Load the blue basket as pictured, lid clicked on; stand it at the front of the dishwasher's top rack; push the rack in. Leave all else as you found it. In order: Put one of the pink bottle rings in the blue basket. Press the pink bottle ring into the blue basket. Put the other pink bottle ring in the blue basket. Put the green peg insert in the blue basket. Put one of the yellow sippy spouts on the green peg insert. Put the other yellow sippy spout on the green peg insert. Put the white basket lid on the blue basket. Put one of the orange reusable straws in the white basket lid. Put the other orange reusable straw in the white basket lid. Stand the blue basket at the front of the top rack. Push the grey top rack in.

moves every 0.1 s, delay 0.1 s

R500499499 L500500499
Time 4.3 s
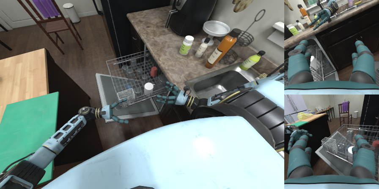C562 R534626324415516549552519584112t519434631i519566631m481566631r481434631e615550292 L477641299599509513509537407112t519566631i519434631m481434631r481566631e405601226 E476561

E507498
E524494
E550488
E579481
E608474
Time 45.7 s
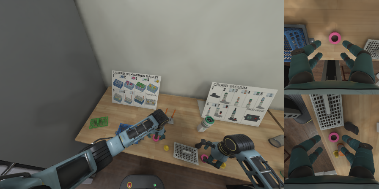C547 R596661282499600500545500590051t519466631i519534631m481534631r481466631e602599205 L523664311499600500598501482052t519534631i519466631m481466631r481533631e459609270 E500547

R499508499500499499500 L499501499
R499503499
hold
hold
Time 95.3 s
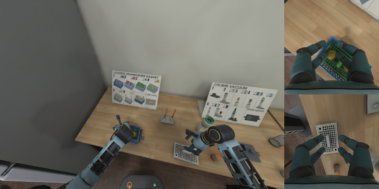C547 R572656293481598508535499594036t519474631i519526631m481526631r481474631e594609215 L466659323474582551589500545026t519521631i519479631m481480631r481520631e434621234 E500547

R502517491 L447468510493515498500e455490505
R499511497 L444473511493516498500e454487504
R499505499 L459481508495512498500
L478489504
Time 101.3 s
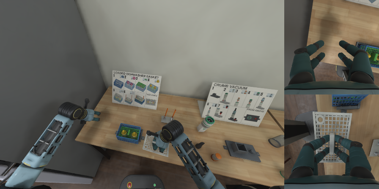C547 R521655296482598504522500598005t519491630i519512631m481510630r481489630e571621231 L423643331499592539600500501036t519526631i519474631m481474631r481526631e402608238 E500547

R441487508500498500500
R452492506500498501500
R465499504
R482504502501499501500
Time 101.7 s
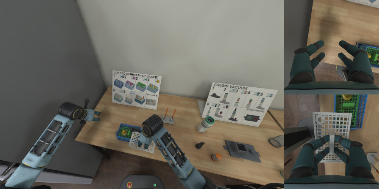C547 R501651299483598503519500598005t519491630i519512631m481510630r481489630e557621241 L423643331499592539600500501036t519526631i519474631m481474631r481526631e403608238 E500547

R493505500
hold
hold
hold
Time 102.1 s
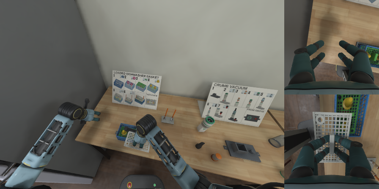C547 R496652299482598504518500598005t519491630i519512631m481510630r481489630e555621242 L423643331500592539600500501036t519526631i519474631m481474631r481526631e403608238 E500547

hold
Re505500505
Re511500511
R501500500e516499516
R493502508501500501500e507497521
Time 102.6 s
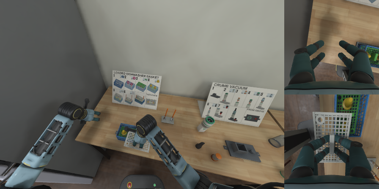C547 R496652299482598504518500598005t519491630i519512631m481510630r481489630e556621244 L423643331500592539600500501036t519526631i519474631m481474631r481526631e403608238 E500547

R483504519502499501500
R473505528503498502500
R470505532503498502500t500526484
R469505533504498502500
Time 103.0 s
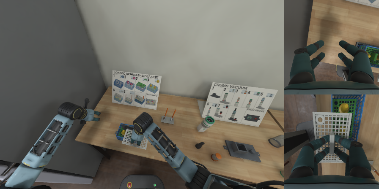C547 R491654305481598505517498598005t519491630i519512631m481510630r481489630e555619251 L423643331499592539600500501036t519526631i519474631m481474631r481526631e402608238 E500547

R470505532504498502500e482486532
R476508526504499502500e489487527
R485512517
R494511506502500501500
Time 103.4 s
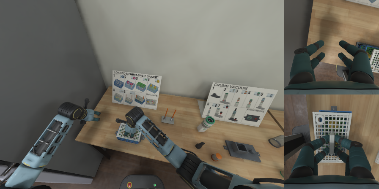C547 R481656315480598508515495599005t519491630i519512631m481510630r481489630e549615261 L423643331500592539600500501036t519526631i519474631m481474631r481526631e403608237 E500547

R500507498 L501499498
R502504496499500500500
R502504498496500499500e500497508
R501506500495500499500e499494513
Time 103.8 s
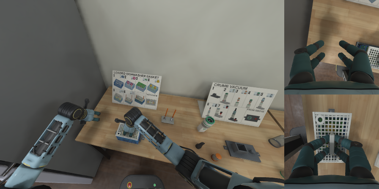C547 R480659317480597509515494599005t519491630i519512631m481510630r481489630e549615262 L423643331500592539600500501036t519526631i519474631m481474631r481526631e403608237 E500547

R500508502496500499500e500494513
R500509501497500499500e499495509
R501508501
R501509500
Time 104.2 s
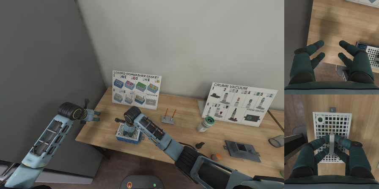C547 R479661317481598504515499599005t519491630i519512631m481510630r481489630e548613266 L423643331500592539600500501036t519526631i519474631m481474631r481526631e402608238 E500547

R501509500
Rt500528482i500461470
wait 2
R501504501
R501499501
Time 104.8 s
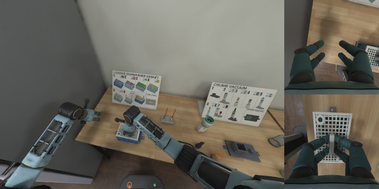C547 R479661318482598504515499599005t519491630i519512630m481510630r481489630e548612267 L422643331500592539600500501036t519526631i519474631m481474631r481526631e402608238 E500547

R501496501
R501494500
R501493499
hold
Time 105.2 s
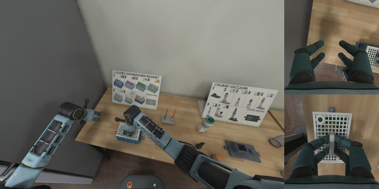C548 R480660317482598503515500599005t519491630i519512631m481510630r481489630e548612266 L423643331500592539600500501036t519526631i519474631m481474631r481526631e403608237 E500547

R501496498
hold
hold
hold
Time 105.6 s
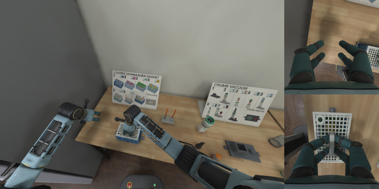C547 R479659317481598503515499599005t519491630i519512631m481510630r481489630e548612266 L423643331500592539600500501036t519526631i519474631m481474631r481526631e402608237 E500547

R501502499
R501505499
R501505498
hold
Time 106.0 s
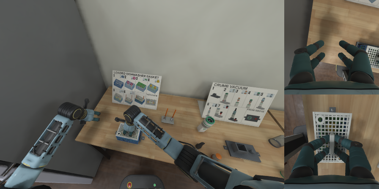C547 R479661317482598503515500599005t519491630i519512631m481510630r481489630e548612266 L423643331500592539600500501036t519526631i519474631m481474631r481526631e403608237 E500547

hold
hold
R501500499499500500500
hold
Rt500515493i500477488m500477488r500522489
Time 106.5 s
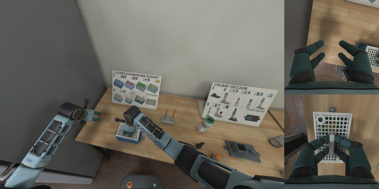C547 R479661317482598503515500599005t519491630i519512630m481510630r481489630e548612266 L423643331500592539600500501036t519526631i519474631m481474631r481526631e403608237 E500547

Rt500501500i500501500m500499500r500500499
Rt500498500i500502500m500502500r500498500
Rt500496500i500504500m500504500r500496500
Rt500492500i500506500m500507500r500493500
Rt500491500i500507500m500509500r500492500
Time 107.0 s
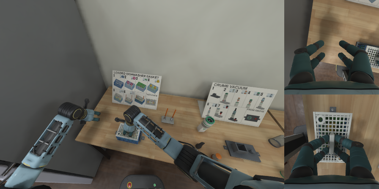C547 R479661317482598503515500599010t519488631i519515631m481513631r481486630e548612266 L423643331500592539600500501036t519526631i519474631m481474631r481526631e403608237 E500547

Rt500494500i500504500m500510500
Rm500509501r500494501
Rr500497501
Rr500497501
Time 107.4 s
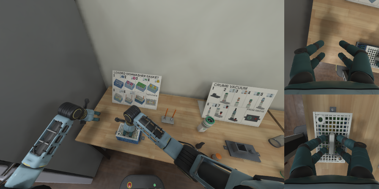C547 R479661317482598503515500599024t519480631i519520631m481521630r481479630e548612266 L423643331500592539600500501036t519526631i519474631m481474631r481526631e403608237 E500547

R503491500
R506474502501501501500r500498501
R517463508501504502500m500499500r500501500
R533463516501508504500m500497500r500503500
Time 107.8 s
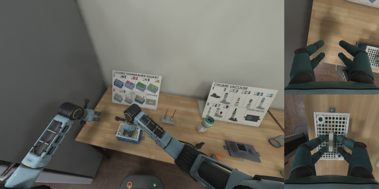C547 R480656318481598503516500599024t519480631i519520631m481524631r481477631e548612266 L423643331500592539600500501036t519526631i519474631m481474631r481526631e403608237 E500547

R548469523501512506500
R556474527502514507500m500497500
R559476528502515507500
R559477528502515507500
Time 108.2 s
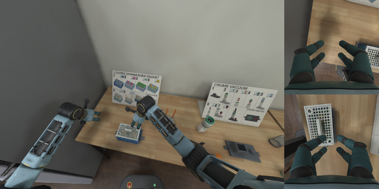C547 R495646326475596508529500596024t519480631i519520631m481521631r481480631e556614266 L423643331500592539600500501036t519526631i519474631m481474631r481526631e402608237 E500547

R559478529503515506500
R559480529503515506500
R560482529504515506500
R561484529504515506500
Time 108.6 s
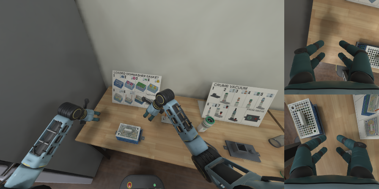C547 R514639336469594515545500589024t519480631i519520631m481520631r481480631e566614266 L423643331500592539600500501036t519526631i519474631m481474631r481526631e402608237 E500547

R561485529504515506500
R560485529505515506500
R551491524504513505500
R536502516503509503500
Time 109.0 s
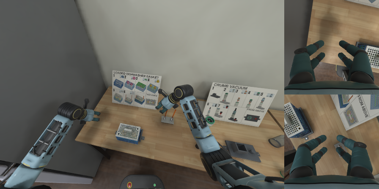C547 R534633347465590525560501580024t519480631i519520631m481520631r481480631e574613265 L422643331500592539600500501036t519526631i519474631m481474631r481526631e402608237 E500547

R520510508
R508512503501502500500
hold
R500504499
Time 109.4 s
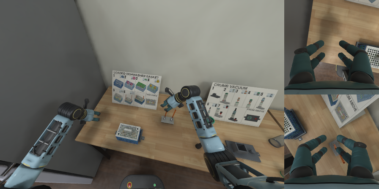C547 R541636350465589529565501576024t519480631i519520631m481520631r481480631e577613264 L422643331500592539600500501036t519526631i519474631m481474631r481526631e402608237 E500547

hold
hold
hold
hold
R505505503
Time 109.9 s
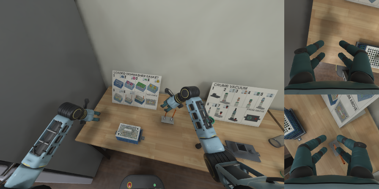C547 R541637350465589529565500576024t519480631i519520631m481520631r481480631e577613264 L422643331500592539600500501036t519526631i519474631m481474631r481526631e402608237 E500547

R510512506
R510518506
R507520503501500500500
R503519501
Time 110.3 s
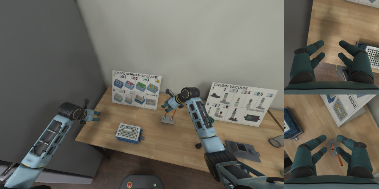C547 R543641352465589529565501576024t519480631i519520631m481520631r481480631e577613264 L422643331500592539600500501036t519526631i519474631m481474631r481526631e402608237 E500547

R501516499
R500510499
R500506499
hold
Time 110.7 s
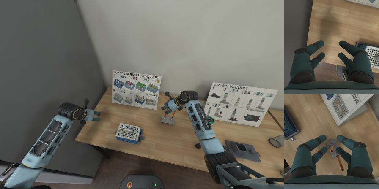C547 R544646353465589530565500576024t519480631i519520631m481520631r481480631e577614263 L422643331500592539600500501036t519526631i519474631m481474631r481526631e402608237 E500547

hold
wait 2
Rt500504500i500495500m500495500r500505500
hold
Rm500495500r500505500
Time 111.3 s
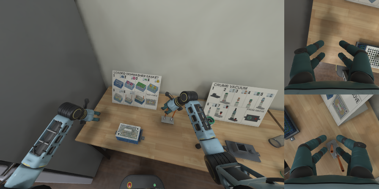C547 R544647353465589530565500576020t519482631i519518631m481518631r481482631e577614263 L422643331500592539600500501036t519526631i519474631m481474631r481526631e402608237 E500547

Rt500504500i500495500m500495500r500505500
Ri500495500m500495500r500505500
Rt500504500m500495500r500505500
Rt500504500i500495500m500495500r500505500
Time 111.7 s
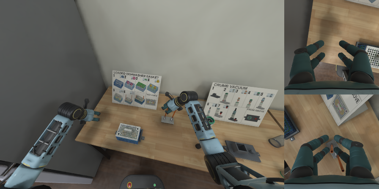C547 R544647353465589530565500576010t519486631i519513631m481513631r481487631e577614262 L422643331500592539600500501036t519526631i519474631m481474631r481526631e402608237 E500547

Rt500504500i500495500m500495500r500505500
Rt500504501m500500499r500501500
Rt500504500i500495500m500500499r500500499
Rt500504500i500496500m500500499r500500499
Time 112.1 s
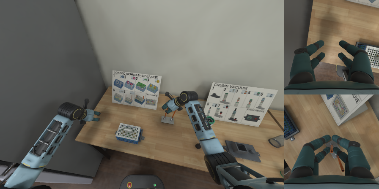C547 R544647353465589530565500576001t519491631i519508631m481511631r481489632e577614263 L422643331500592539600500501036t519526631i519474631m481474631r481526631e402608237 E500547

Rt500501500i500499500m500498500r500503499
Rt500503498i500495497m500493497r500509497
Rt500507496i500490494m500487495r500514494
R500493499t500510495i500485492m500483492r500518492
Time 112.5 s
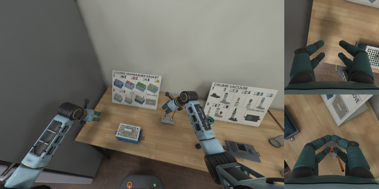C547 R544647353465589530565500576000t519493631i519506631m481511631r481490631e577614262 L422643331500592539600500501036t519526631i519474631m481474631r481526631e402608237 E500547

R501482499t500503499i500495498m500492497r500508497
R501471499t500501500i500498499m500495498r500505498
R501465499
R497464498t500501499i500498499
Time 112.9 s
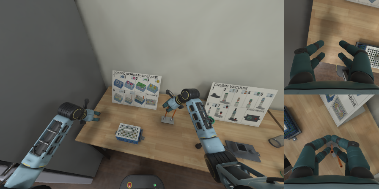C547 R544640353465589530565500576000t519493630i519506630m481511631r481491631e577613263 L422643331500592539600500501036t519526631i519474631m481474631r481526631e402608237 E500547

R491465495500499500500e501494511
R478470489500498501500
R462476481499497500500
R450482476499496500500
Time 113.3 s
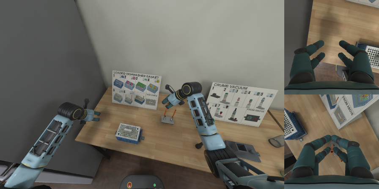C547 R539629350465589530564500577000t519493630i519506630m481511631r481491631e577612266 L422643331499592539600500501036t519526631i519474631m481474631r481526631e402608237 E500547

R443484473500495500500
R441486473500495501500i500497499
R441486472500495501500
R442487473500495501500
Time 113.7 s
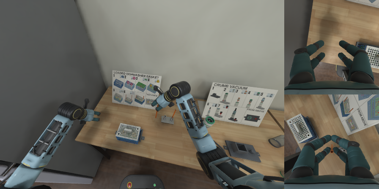C547 R521624342464589528560500580000t519492630i519506630m481511631r481491631e571613267 L423643331499592539600500501036t519526631i519474631m481474631r481526631e402608237 E500547

R442488472500495500500
R442489472500494501500
R441491472499494501500
R441493472499495501500
